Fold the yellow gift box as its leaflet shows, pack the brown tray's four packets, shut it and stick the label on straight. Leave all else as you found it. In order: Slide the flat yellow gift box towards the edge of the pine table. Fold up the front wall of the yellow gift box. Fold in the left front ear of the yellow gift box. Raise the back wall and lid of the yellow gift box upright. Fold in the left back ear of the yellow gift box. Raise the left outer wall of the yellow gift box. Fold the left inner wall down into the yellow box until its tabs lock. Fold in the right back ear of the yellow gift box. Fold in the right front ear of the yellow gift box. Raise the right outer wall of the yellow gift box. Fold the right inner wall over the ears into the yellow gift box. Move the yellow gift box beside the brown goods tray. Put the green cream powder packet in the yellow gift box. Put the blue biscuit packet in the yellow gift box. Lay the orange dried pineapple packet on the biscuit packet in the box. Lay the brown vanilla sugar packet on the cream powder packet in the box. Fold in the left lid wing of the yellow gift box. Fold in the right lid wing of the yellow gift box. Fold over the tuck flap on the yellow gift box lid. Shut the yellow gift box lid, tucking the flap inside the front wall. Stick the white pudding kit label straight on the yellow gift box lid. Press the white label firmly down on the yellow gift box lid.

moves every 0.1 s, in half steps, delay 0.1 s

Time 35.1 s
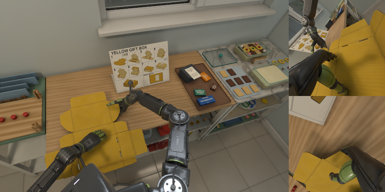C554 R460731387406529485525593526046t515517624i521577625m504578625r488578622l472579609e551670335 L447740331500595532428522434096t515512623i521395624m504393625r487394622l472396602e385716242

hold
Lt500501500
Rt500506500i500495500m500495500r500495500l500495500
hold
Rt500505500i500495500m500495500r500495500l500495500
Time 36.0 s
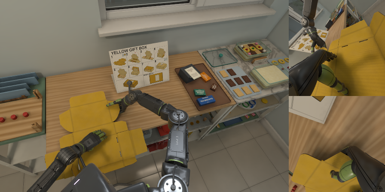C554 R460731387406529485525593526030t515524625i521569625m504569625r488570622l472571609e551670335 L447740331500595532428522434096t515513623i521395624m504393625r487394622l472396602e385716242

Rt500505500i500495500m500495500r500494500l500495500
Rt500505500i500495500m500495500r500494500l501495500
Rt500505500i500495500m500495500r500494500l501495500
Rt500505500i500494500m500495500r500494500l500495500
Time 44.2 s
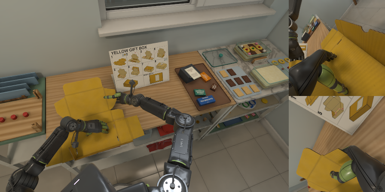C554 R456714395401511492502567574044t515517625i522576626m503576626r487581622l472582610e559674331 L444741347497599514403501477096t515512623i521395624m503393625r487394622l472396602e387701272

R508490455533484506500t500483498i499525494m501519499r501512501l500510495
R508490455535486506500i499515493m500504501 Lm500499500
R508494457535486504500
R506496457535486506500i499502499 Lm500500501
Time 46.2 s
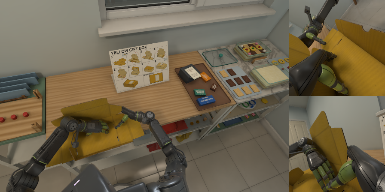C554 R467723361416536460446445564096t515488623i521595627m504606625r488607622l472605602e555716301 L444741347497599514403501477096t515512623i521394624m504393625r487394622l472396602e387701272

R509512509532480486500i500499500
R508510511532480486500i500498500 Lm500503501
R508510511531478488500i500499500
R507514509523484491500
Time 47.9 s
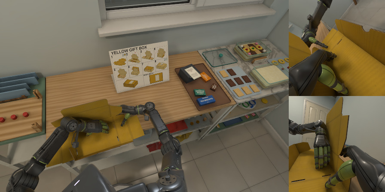C554 R471733365433562459426438528096t518492624i520598626m504606625r488607622l472605602e549709313 L445741347497599514403501477096t515512623i521394624m504393625r487394622l472396602e387701272

R499516494t493490496i501495501
R499516494t492490496
Rt491489495i501496500 Lm500504501
Rt490488495i501497501
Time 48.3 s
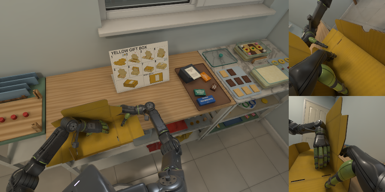C554 R471733365433562459426438528095t519491624i521596626m504606625r488607622l472605602e549708313 L445741346497599514403501477096t515512623i521394624m504393625r487394622l472396602e387701272

hold
Rt489487494i500497501
Rt488487494i500497500 Lm500504502
Rt488486493i500498500
Rt487486493
Rt487486493i501499500
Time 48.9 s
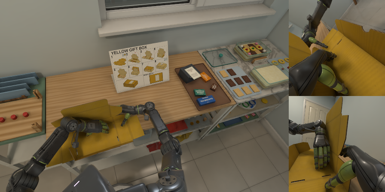C554 R471733365433562459426439528096t518490624i521596626m504606625r488607622l472605602e549708314 L445741346497599514403501477096t515512623i521394624m504393626r487394622l472396602e388701272

Lm500505501
Rt486485492
hold
Rt486484492
Rt485484491i501498501
hold
Rt485484491
Rt484483491
L498498498t500491501i500514501m500512500r500509500l500507504
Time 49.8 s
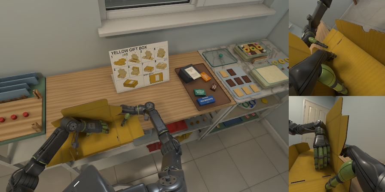C554 R471733365433562459426439529096t517489624i520596627m504606625r488607622l472605602e549708313 L445741346497599514403501477096t515512623i521394624m504393625r487394622l472396602e388701272

Rt484483490i501499500 L498472498t500489502i500516502m500513500r500512500l500509505
L491440493498494498500t500487501i500508501m500511500r500511500l500509504
Rt483483490i501500500 L479414479494478485500t500495500i500503500r500504500l500503502
L467406464491466475500t500497500m500503500r500504500l500502501
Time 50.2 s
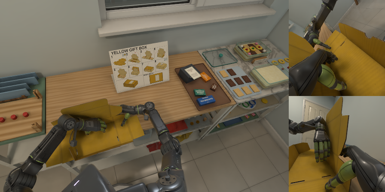C554 R471733365433562459426439529096t517489624i521596626m504606625r488607622l472605602e549708313 L443732345499599512404502473077t515499625i521407626m504407626r488406622l472406607e386699273

L460404459488462471500i500500499m500501500
Rt482483490 L450416458490460471500t500492500i500503500m500503499r500502500
Ri501500500 L428446457495458474500t500499500i500501500m500501500
Rt482484490 L407474454499456476500t500491500i500506500m500503500
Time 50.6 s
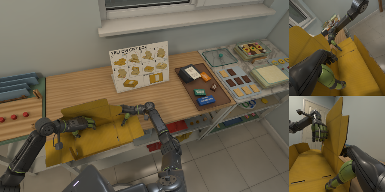C554 R471732365433562459426439529096t517489623i520597626m504606625r488607622l472605602e549708313 L433713336517598508418519445070t515495625i521410625m504410625r488409622l472407608e375697262

L397488453501454476500t500503500i500499500m500499500
L396496457501454476500
Ri502500500 L395506467501458480500
L399520481502464484500
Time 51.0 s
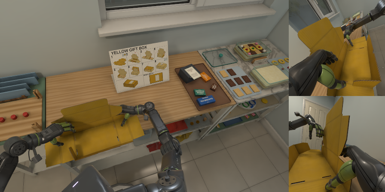C554 R471732365433562459426439529096t516488623i520597626m504606625r488607622l472605602e549708313 L411711327530594518446532422071t515496625i521410625m504409625r488409622l472407608e363697236

Rt483485490i502499500 L401538501502470486500
L401550517501472490500
L402554521501474490500
L422554524501478492500
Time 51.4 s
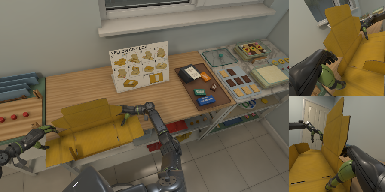C554 R471732365433562459426439529096t515489623i521597626m504606625r488607622l472605602e549708313 L388719327534590527469537413073t515497625i521410625m504409625r488409622l472407608e362695221

Rt482485490 L474554534
Ri501498501 L523550539
L551544532
L551540520
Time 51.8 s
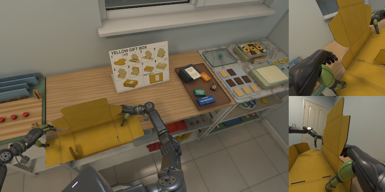C554 R470732365433562459426439529096t516488623i521597626m504606625r488607622l472605602e549708313 L385731334535589529477539411073t515497625i521410625m504409625r488409622l472407608e366701225

Rt482484490 L529534508
L510526503500506500500
Rt482485490 L508514499500522500500
L514514498500538500500
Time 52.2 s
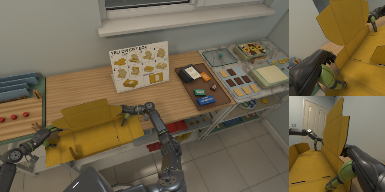C554 R471732365433562459426439529096t515488623i521597627m504606625r488607622l472605602e549708313 L390736336536589528473539412072t517496625i521410625m504409625r488409622l472407608e369705227

Rt484486491i501499500 L516512500500544500500t498502499
L518512498500546500500
Ri501500500 L518510496502546500500t496503499
Rt484487491 L516510496502546500500
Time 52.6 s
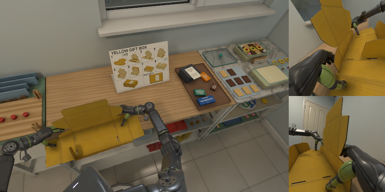C554 R471732365433562459426439529096t515489623i521596626m504606625r488607622l472605602e549708313 L392736334542589515447538424071t518496624i520409625m504409625r488409622l472407608e370704237

Ri499500500 L515508494502546498500t495503500
Ri500501500 L515504494502540498500
Rt484487492 L514494496500524500500t493503500i503500500
Rt484488492 L520488495495498491500t493503500
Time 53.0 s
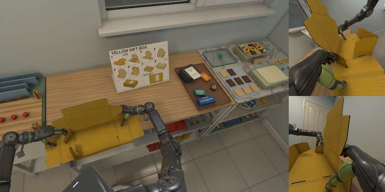C554 R471732365433562459426439529096t515489623i521598626m504606625r488607622l472605602e549709313 L395736333545589502428538442073t517497624i519410625m504409625r488409622l472407608e372702249

Rt484489493 L537492489482462470500
Rt483489493 L552500481470438456500t502499500i502498500e508538408
Rt482490493 L560502480463428448500t504498500e513536395
L556500483463432448500t506495501i501497500e514528405
